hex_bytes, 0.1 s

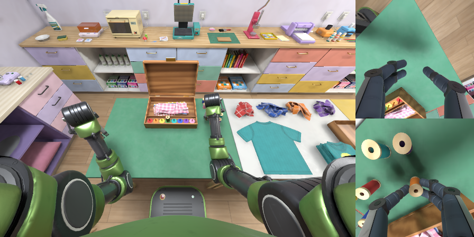R 213 693 503, 0 100 0, -49 0 -87, 17, tips 0 -17 145, 12 18 146, -12 16 146. L -402 571 308, 0 100 0, -74 0 67, 33, tips 0 26 145, 12 -25 146, -12 -24 146. Base. Head 0 55. Camera 1533, 0 82 57, 100 0 0

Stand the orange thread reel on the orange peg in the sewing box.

8077FD770800800800FC4800800800800800800800800800800800800800800800BC0800800800800800800800800800800800800800800
